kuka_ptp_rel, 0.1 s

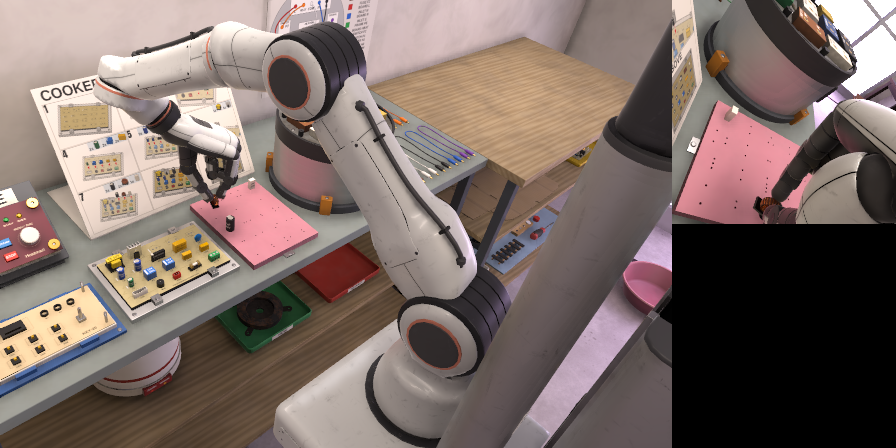R joints -10 42 77 -66 107 89, 640 -27 82, -15 -2 -99, -28 -96 6, 0, tips 21 53 176, 23 80 177, 10 65 89, -14 61 80, -31 60 73. Torso joints 471. Base. Camera -111 488 780, 49 -60 -64, -69 -71 15

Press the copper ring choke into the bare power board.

PTP_REL {A1 0.37, A2 2.75, A3 -4.77, A4 -0.46, A5 7.23, A6 0.45}
GRIP(0.3)
